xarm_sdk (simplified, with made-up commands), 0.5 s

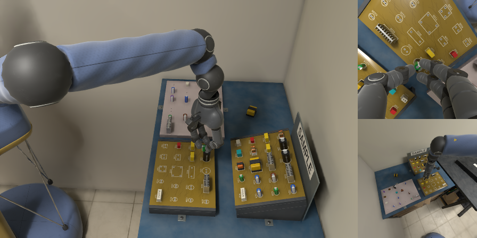R 451 -793 102, 2 1 -100, 13 99 1, 4, tips 0 -15 177, 15 13 179, -15 9 177. Base. Camera -195 -1270 928, 55 50 -67, 68 -73 0
arm.set_servo_cartesian([450.5, -793.1, 101.8, 179.4, 1.3, 172.8])
arm.set_gripper_position(21)
arm.move_thumb(0.0, -15.1, 176.6)
arm.move_index(15.2, 12.8, 178.7)
arm.move_middle(-15.2, 9.3, 177.3)
base.move(0.0, 0.0, 0.0)

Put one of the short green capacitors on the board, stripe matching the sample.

arm.set_servo_cartesian([374.2, -833.4, 102.1, 178.0, 0.6, 129.4])
arm.set_gripper_position(1)
arm.move_thumb(0.0, -12.8, 175.8)
arm.move_index(15.2, 9.6, 177.6)
arm.move_middle(-15.2, 9.4, 177.2)
base.move(0.0, -0.1, 0.0)
